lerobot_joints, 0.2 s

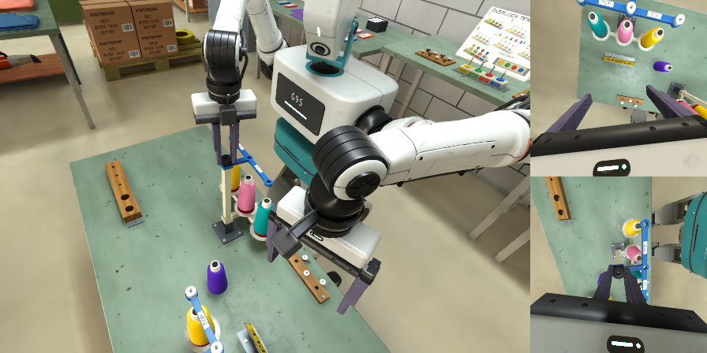R joints 153 -6 -130 86 -18 71 159, 384 40 1036, 2 1 -100, -97 26 -2, 25. L joints -14 132 21 95 -49 88 -142, 409 390 1048, 0 0 -100, 34 -94 0, 128. Torso joints 275. Base. Camera 610 525 1499, -42 -58 -70, -84 53 6
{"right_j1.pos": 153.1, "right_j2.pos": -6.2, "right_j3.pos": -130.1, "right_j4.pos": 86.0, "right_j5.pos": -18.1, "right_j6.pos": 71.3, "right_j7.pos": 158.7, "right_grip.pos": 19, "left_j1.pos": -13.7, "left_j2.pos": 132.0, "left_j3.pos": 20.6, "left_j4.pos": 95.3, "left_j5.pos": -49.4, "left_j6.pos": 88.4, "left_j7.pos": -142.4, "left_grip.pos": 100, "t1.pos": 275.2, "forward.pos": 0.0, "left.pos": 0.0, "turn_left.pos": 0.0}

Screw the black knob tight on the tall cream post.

{"right_j1.pos": 152.8, "right_j2.pos": -6.5, "right_j3.pos": -130.1, "right_j4.pos": 85.5, "right_j5.pos": -17.9, "right_j6.pos": 72.3, "right_j7.pos": 158.6, "right_grip.pos": 28, "left_j1.pos": -13.6, "left_j2.pos": 132.0, "left_j3.pos": 20.6, "left_j4.pos": 95.3, "left_j5.pos": -49.4, "left_j6.pos": 88.4, "left_j7.pos": -142.4, "left_grip.pos": 100, "t1.pos": 275.2, "forward.pos": 0.0, "left.pos": 0.0, "turn_left.pos": 0.0}
